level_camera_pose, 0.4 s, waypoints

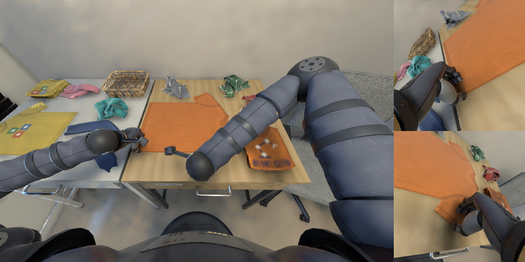R 34 511 242, -1 100 0, 38 0 92, 30, tips 15 24 124, 21 69 126, 4 69 125, -12 70 122, -28 72 109. L -247 513 317, 0 100 1, 0 1 -100, 29, tips 15 -24 124, 21 -68 125, 4 -69 125, -12 -70 122, -28 -72 109. Base. Head 0 52. Camera 1328, 0 79 62, 100 0 0
R508628310499600500538500592030t500500500i500500500m500500500r500500500l500500500 L438628329500600501500501400029t500500500i500500500m500500500r500500500l500500500 B500500500 E500500

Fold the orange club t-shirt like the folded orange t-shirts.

R508629310499600500538500592025t500504500i500495500m500496500r500496500l500496500 L438629329500600500500500400026t500496500i500501501m500503501r500504500l500504500 E499500
